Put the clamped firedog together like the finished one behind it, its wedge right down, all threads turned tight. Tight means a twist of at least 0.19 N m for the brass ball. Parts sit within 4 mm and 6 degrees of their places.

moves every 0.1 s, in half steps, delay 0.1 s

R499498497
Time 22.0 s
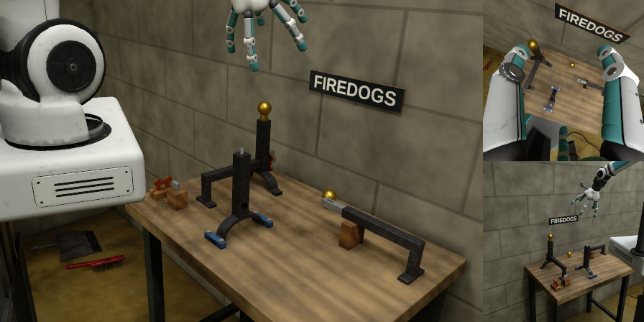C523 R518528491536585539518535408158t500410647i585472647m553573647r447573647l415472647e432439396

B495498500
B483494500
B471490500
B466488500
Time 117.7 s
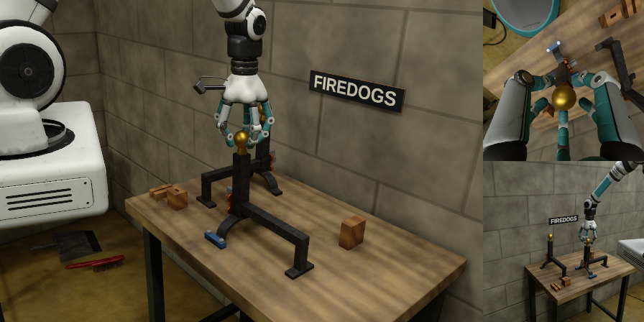C523 R505583482500600500559500581057t500464646i534489646m521529646r479529646l465489647e455452425

R498498496500398500500
R499498497500398500500
R498498499500398500500
R498498499500396500500
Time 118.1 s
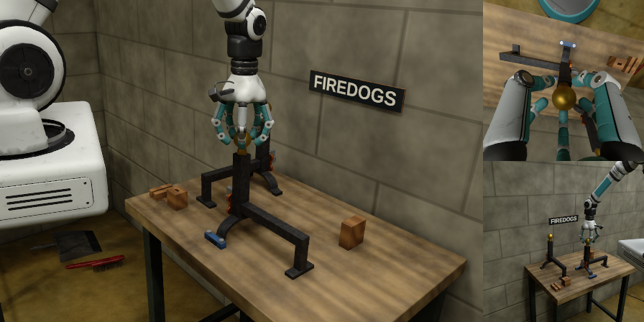C523 R505583482500600500496500600057t500464646i534489646m521529646r479529646l465489647e455452425

R499498497500396500500
R499498497500398500500
R498498496500398500500t500501500r501500500l501500500
R498498496500398500500t500504500i497501500m498497500r502497500l504501500
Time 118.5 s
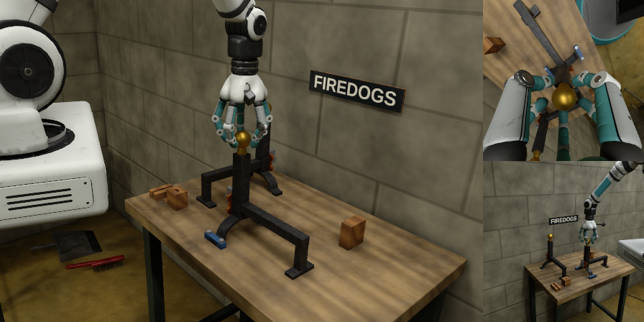C523 R505583482500600500428500569057t500464646i534489646m521529646r479529646l465489647e455452425

R499498497500398500500t500504499i494502498m496495498r504495498l507502498
R499498497500398500500t500501500i499500500m499499500r501499500l501501500
R499498497500398500500t500501500i499501500m499499500r501499500l502501500
R498498496500428500500t500499501i503499501m501502501r499502501l498500501
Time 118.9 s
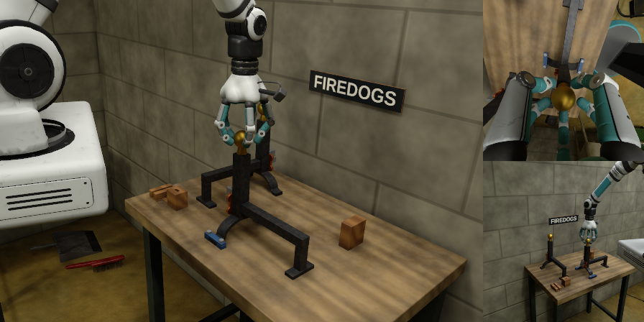C523 R505583482500600500400500499050t500467646i531490646m519526646r481526646l469490646e455452425

R497498498502468501500t500501500i500500501m500499500r500499500l501500500
Rt500508497i489503496m493491496r506491496l511503496
Rt500502500i499500500m500499500r500499500l501500500
Rt500503501i498501501m499499501r501499501l502501501
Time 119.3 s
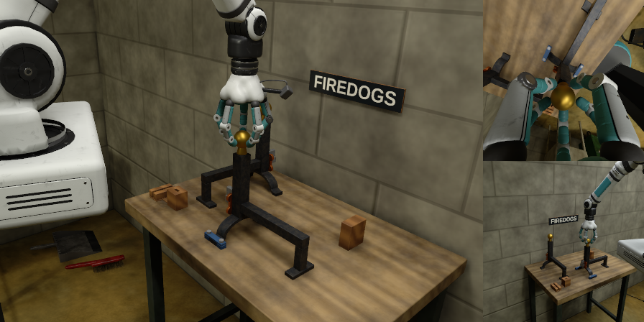C523 R504583482499600500403500476041t500471645i527491645m516523644r484523644l473491645e455452425

Rt500497501i500500502m500500502r497504502l497499501
Ri497501501l498499501
Rt500497500i496502500m498497500
Ri495502500m497497500
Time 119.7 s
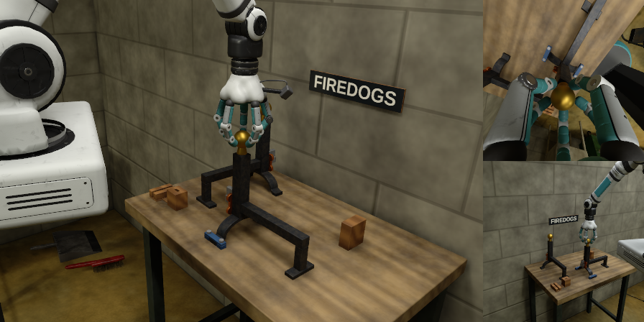C523 R504583482499600500403500476045t500469646i527491647m517523646r481526646l471490646e455452425

R499498497i495502500m497497500l499500500
Rt500501500i497501499m499498499r502498499l503501499
Rt500509497i487504493m493490494r508489495l514505494
Rt500516493i478507487m487482488r514481490l523508489
Rt500517492i475508484m485479485r514481488l525508486
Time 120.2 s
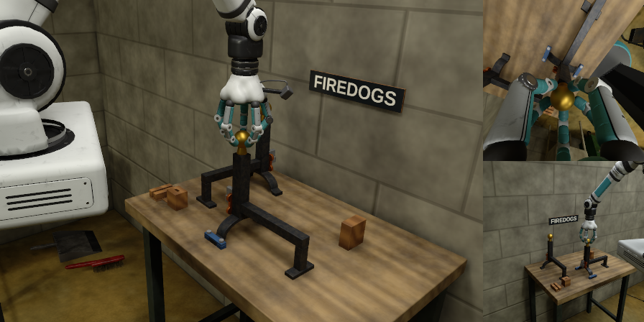C523 R504583482499600500403499476037t500472645i523492646m514520646r484522645l473491646e455452425

hold
Rt500513494
Rl523508487
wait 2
R501494498498544499500
R501494498498588499500
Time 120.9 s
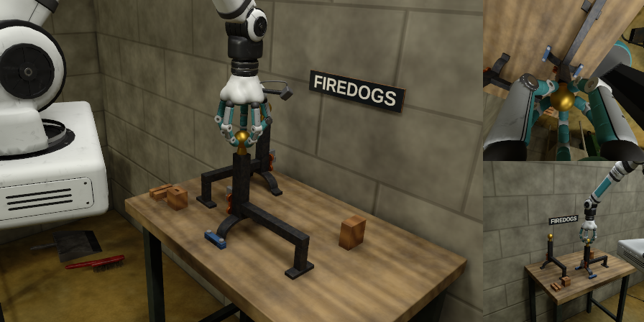C523 R504583482499600500402499480035t500473644i523492646m514520645r485521644l474492645e455452425

R499494497501604498500
R499494497501604498500
R501494498500606500500
R501494498500606500500
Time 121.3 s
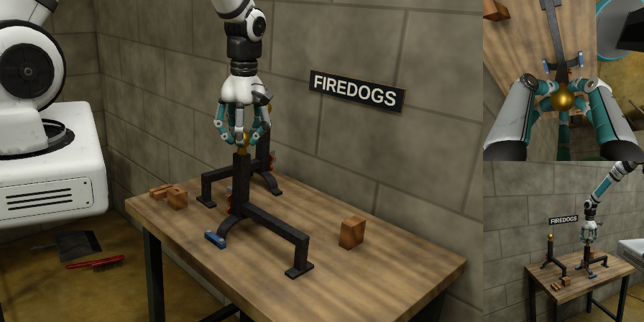C523 R504583482500600500415500553035t500474644i523492646m514520645r485521644l474492645e455452425

R501494498500606500500
R502494497500604500500
R502494497500604500500i476509485r511482489l523507487
R501494496500606500500
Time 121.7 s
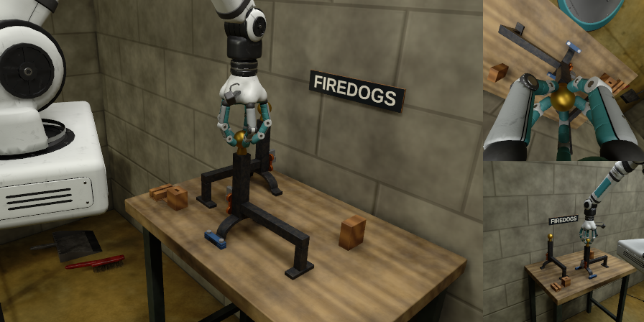C523 R504583483500600500477500597035t500474644i523492646m515520645r485522644l474492645e455452425

R501494496500606500500
R501494496500606500500
R502494494500604500500
R502494494500604500500
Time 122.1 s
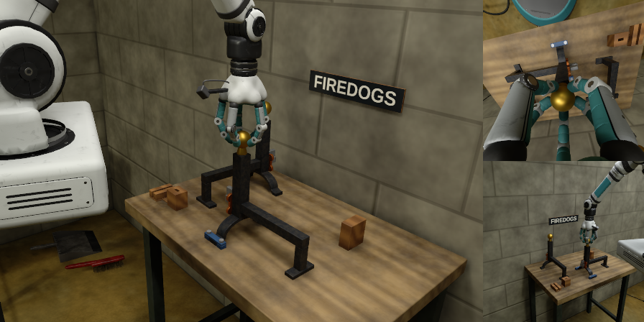C523 R504583483500600500560499580035t500474644i523492646m515520645r485521644l475492645e455452425

R500494493499606502500
R500494493499606502500
R499494494500606500500
R499494494500606500500
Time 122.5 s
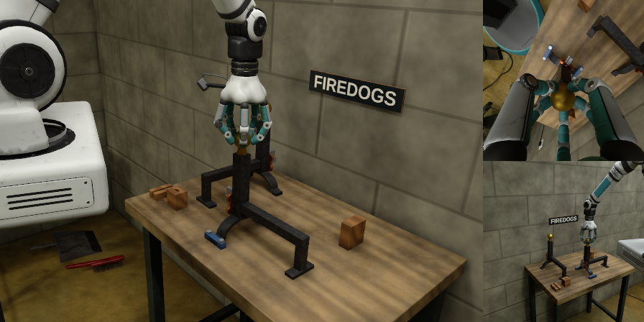C523 R505583483500600500599500514035t500473645i523492646m515519645r485521644l475492645e455452425

R497494493500604500500
R497494493500604500500
R497494493500606500500i476510485m484481486l523507487
R497494493500606500500
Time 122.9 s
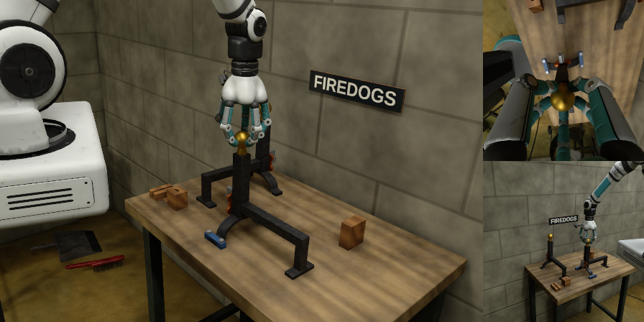C523 R505583483500600500586500448035t500473645i523492646m515519645r485521644l475492645e455452425

R497494493500606500500
R496494495500606500500
R498494496500606500500i477512485m482483486r509482490l524504487
R498494496500608500500i478517485m479486486r505479490l526499487
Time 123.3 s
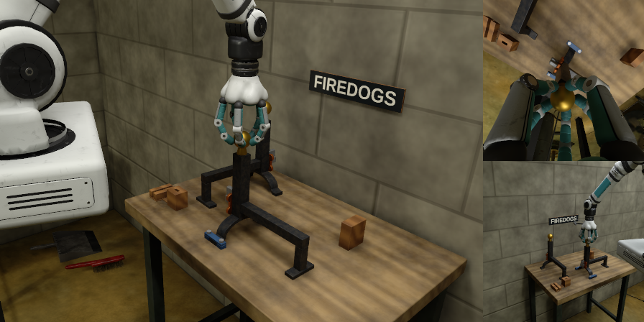C523 R505583482500600500525500403035t500473645i521487646m519515645r491524644l473498645e455452425

R495492497500608500500i481520485m476490487r500477490l527491487
R495492497500602500500i483522486m474494488r495476491l529487486
R493490500501566498500t500513493i481513487m482490489r500480492l526496488
R495488504501528498500
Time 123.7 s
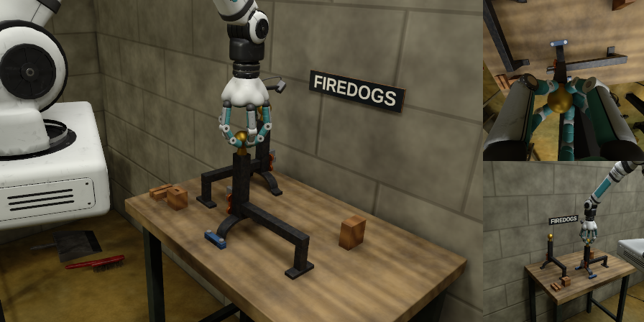C523 R505584481499600499456499410030t500472645i520494645m515512643r497521641l472503644e455452426

hold
hold
Rt500512494i484506490m489491492r501490495l519499491
R496486507503500499500t500504498i494502497m496497498r499496499l507498498
R496486507503496499500t500499500i500499500m499500500r499500500l500499500
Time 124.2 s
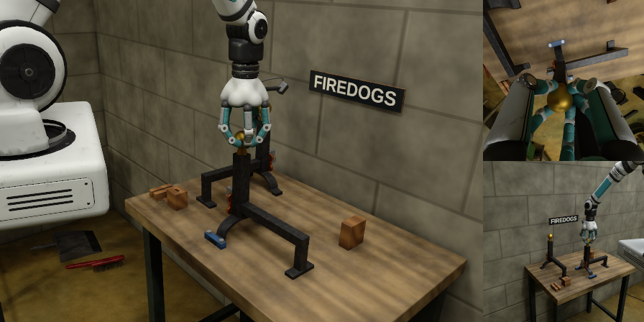C523 R505584481500600499451499413030t500472645i520493645m516512643r500522641l473505643e455452426

R497484505501494498500i500499500m499500500l499499500
R498466503500494500500t500499500m499500499r498499500l499499500
R497450501t500499500i498499499m498499498r498499500l499499500
R493442496502496497500t500497500i499499498m499500498r498501500l497498500
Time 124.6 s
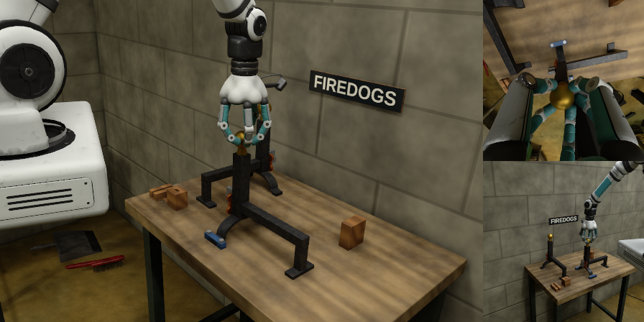C523 R505581482500600500455500411036t500470645i525492647m519515645r499524641l472505644e454451425

R491446489504492493500t500493500i508498500m504508500r491506502l494493501
R487452484508486491500t500489501i515496501m507516502r484509504l491488502
R483462479510482488500t500487501i517495501m508518503r482511504l489487502
R483468479512482486500t500487501i516495501m508516502r484511503l489489502
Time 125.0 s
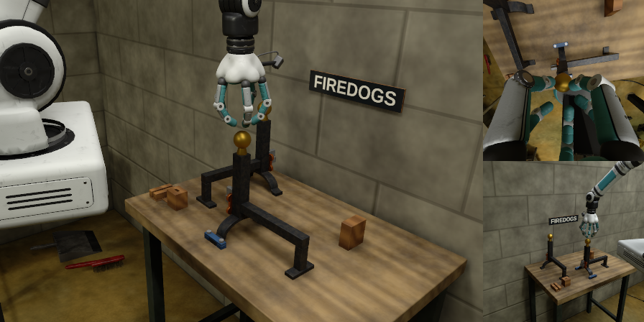C523 R503570481504600504460505408048t500463646i529490646m520521644r490527643l466498645e447446417

R482470481512484486500t500489500i513496501m507513501r487510502l489492501
R487474484509486489500t500494500l492495500
R490480486507490493500t500498500m503505500r495504500l496497500
R496490492503494495500t500501500l498498500
